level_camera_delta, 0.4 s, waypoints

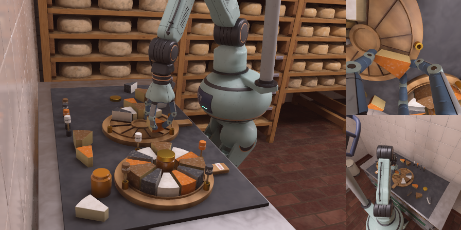R -13 482 1049, -1 100 0, 59 1 -81, 58, tips 0 -69 147, 18 10 147, -19 10 146. Base. Camera 1359, 3 39 92, 100 -8 0

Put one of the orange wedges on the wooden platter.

R498517501500501499485t500509501i499495499m501494499 B500500500
